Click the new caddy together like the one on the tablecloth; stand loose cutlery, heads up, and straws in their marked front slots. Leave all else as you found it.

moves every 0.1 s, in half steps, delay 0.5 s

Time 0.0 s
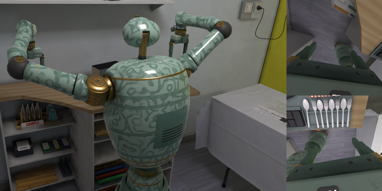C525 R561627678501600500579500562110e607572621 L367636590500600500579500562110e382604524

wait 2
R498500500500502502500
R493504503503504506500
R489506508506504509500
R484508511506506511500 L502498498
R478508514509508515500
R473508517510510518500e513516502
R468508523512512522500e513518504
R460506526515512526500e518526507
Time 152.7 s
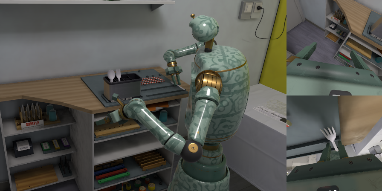C525 R574690711530579446588498547024e626623742 L466672555436556553564500577110e558669490

hold
R502496500502500502500
R502484500507500503500
R498468498511500506500
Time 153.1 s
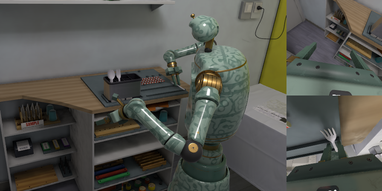C525 R574690711530579446588498547008e626623742 L466672555436556553564500577110e558669490

R489456494514500508500
R476448490518500511500e500506498
R452448485521500512500
R433450480523500512500
R424450474525500512500
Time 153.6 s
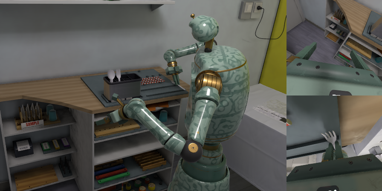C525 R574688711529581449588498547008e628623741 L466672555436556553564500577110e558669490

R419448471525500514500
R420446467525500515500
R423444462525500515500
R427444457525500515500
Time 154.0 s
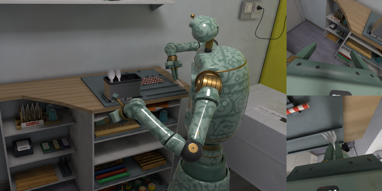C525 R566677708522590462588499547008e623623743 L466672555436556553564500577110e558669490

R428446455525500515500e388470491
R429446450525500515500e386460479
R433444448525500514500e388452469
R436446445525500514500
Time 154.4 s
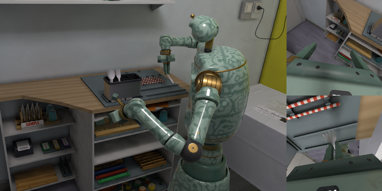C525 R548666701512597481588498547008e602621746 L466672555436556553564500577110e558669490

R438446443525500515500
R436446443525500515500
R434448443525500515500
R430458442527500515500
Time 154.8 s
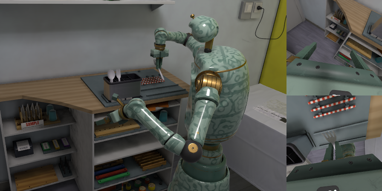C525 R532654691501600501588499547008e577613741 L466672555436556553564500577110e558669490

R426468443527498515500
R420480444527498515500
R416490445528500517500e448454398
R414494445530500517500
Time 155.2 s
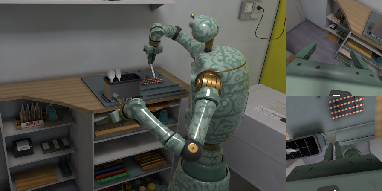C525 R518642679490597520589499546008e556599727 L466673555436556553564500577110e558669490

R416494445530498517500
R421494448527498515500e471478390
R428494455523498516500
R445494466519498513500
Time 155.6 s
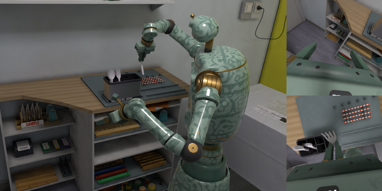C525 R501636666480589540589499546008e542587706 L466673555436556553564500577110e558669490

R463496479512498508500
R482500491505498503500
hold
R502500500
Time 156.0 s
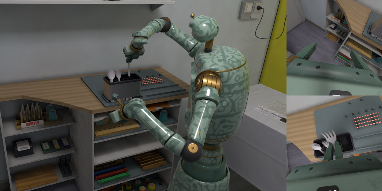C525 R485635655472577557589499546008e536583687 L466673555436556553564500577110e558669490

R502500500
hold
hold
hold
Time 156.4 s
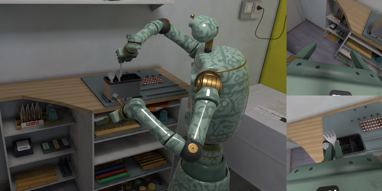C525 R476634650467569564589500546008e534583674 L466673555436556553564500577110e558669490

hold
hold
R502498502
hold
hold
